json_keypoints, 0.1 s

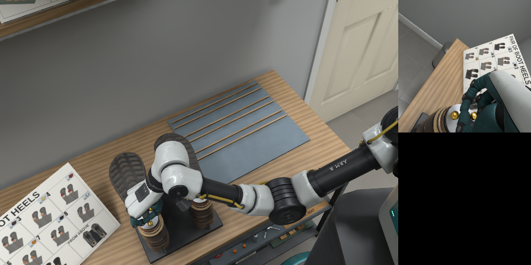R 633 -115 1061, 0 0 -100, 91 42 0, 0, tips 18 40 106, 21 51 108, 6 46 60, -10 44 54, -23 43 49. Base. Camera 442 268 1956, 4 -59 -81, -100 3 -7
{"arm": {"points": [632.8, -114.9, 1180.6, 623.7, -119.5, 1060.6, 641.8, -111.1, 1060.6], "thumb": [17.7, 40.5, 106.4], "index": [20.9, 50.9, 107.9], "middle": [6.5, 45.6, 60.1], "ring": [-10.4, 43.6, 53.7], "little": [-22.6, 43.3, 48.6]}, "base": [0.0, 0.0, 0.000]}

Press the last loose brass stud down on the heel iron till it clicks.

{"arm": {"points": [611.3, -110.6, 1213.4, 579.9, -125.5, 1093.4, 643.0, -96.2, 1093.3], "thumb": [15.1, -2.9, 124.2], "index": [15.5, 98.4, 125.4], "middle": [6.5, 44.0, 69.9], "ring": [-10.4, 40.9, 61.9], "little": [-21.5, 40.6, 54.9]}, "base": [0.1, 0.0, 0.000]}
